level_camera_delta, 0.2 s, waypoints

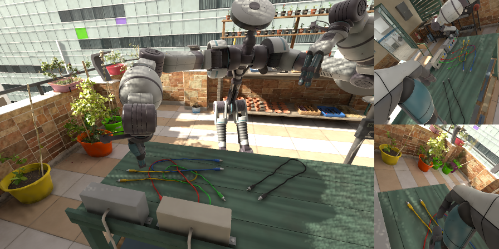R -195 422 506, 2 100 -3, -37 4 93, 10, tips 24 37 134, 26 79 135, 9 55 93. L 489 176 690, 1 100 1, 76 -1 64, 119, tips 22 14 152, 30 -130 154, 6 -130 154. Base. Camera 568, -2 47 88, 100 4 0

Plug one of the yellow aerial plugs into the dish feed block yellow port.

R451529524503520501501t500499500i500500500m500500499 L500500500 B500500500
